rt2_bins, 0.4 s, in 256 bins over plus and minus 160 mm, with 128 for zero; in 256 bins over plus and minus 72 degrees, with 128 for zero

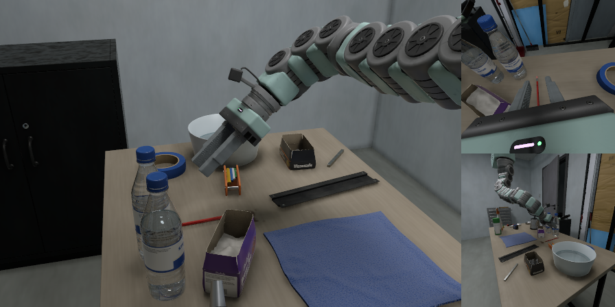R 640 208 891, -11 74 -66, 99 16 2, 34. Base. Camera -131 337 1284, 88 -21 -43, -24 -97 -1

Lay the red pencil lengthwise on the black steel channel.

0 117 124 74 132 130 120 177 128 128 128
